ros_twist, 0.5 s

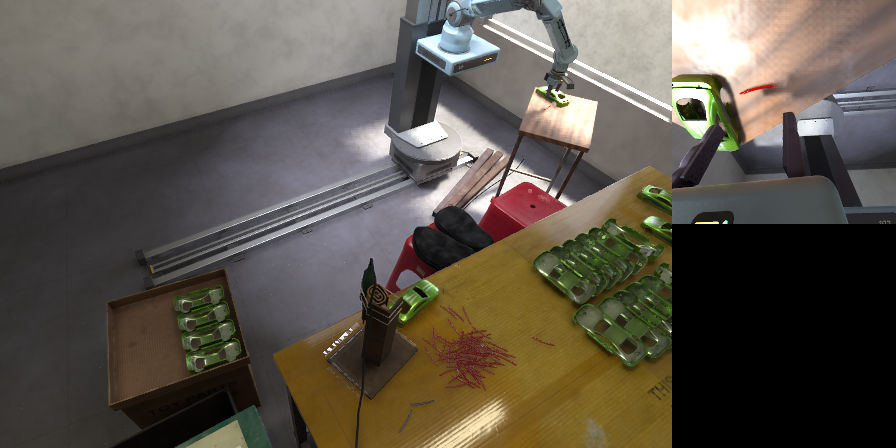R 543 195 779, 0 -1 -100, 14 -99 1, 72. Base. Camera 1624 -1597 1807, -59 34 -73, 49 87 1

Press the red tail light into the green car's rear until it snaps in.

twist: {linear: {x: -0.001, y: 0.010, z: -0.054}, angular: {x: 0.00, y: 0.00, z: 0.01}}
gripper: {position: 0.072}
cmd_vel: {linear: {x: 0.000, y: 0.000}, angular: {z: 0.000}}
